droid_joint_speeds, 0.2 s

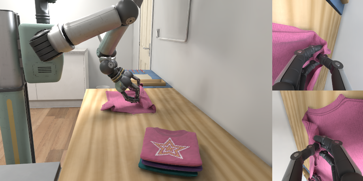R joints 118 16 -130 137 -75 -37 41, 496 -161 50, 66 -12 -74, -73 14 -67, 0, tips 0 -5 143, 23 -1 143, 0 13 147, -23 1 143. L joints 111 21 -128 120 -47 -47 -11, 597 66 47, 75 -13 -64, 63 -12 77, 0, tips 0 3 144, 23 3 143, 0 -14 149, -23 6 143. Torso joints 620. Base. Camera 104 -1183 398, 34 90 -27, 94 -35 3

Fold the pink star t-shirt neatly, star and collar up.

[0.00, 0.00, 0.00, 0.00, 0.00, 0.00, 0.00, 1.00, 0.000, 0.000, 0.000, 0.000, 0.000, 0.000, 0.000, 0.000, 0.000, 0.000, 0.000, 0.000, 0.01, 0.01, 0.01, 0.00, -0.01, 0.04, 0.01, 1.00, 0.000, 0.008, 0.003, 0.000, -0.005, 0.004, 0.000, 0.000, 0.000, 0.000, 0.000, 0.000, 0.000, 0.000, 0.000, 0.00]
